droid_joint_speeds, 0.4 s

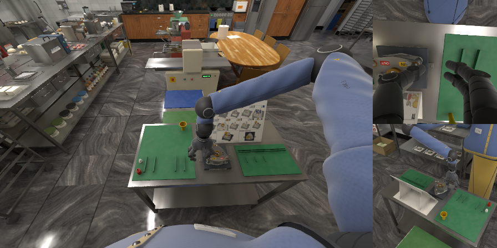R joints 94 31 -115 129 -70 -11 95, 527 -100 104, 0 0 -100, 0 100 0, 45, tips 0 -34 177, 15 34 178, -15 33 178. Torso joints 871. Base. Camera 135 -7 807, 68 -2 -73, -3 -100 0

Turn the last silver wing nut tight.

[0.03, 0.12, -0.02, -0.03, 0.02, 0.03, -0.16, 0.71, 0.000, 0.000, 0.001, 0.000, 0.000, 0.000, 0.000, 0.000, 0.000, -0.004, 0.000, 0.000, 0.000]
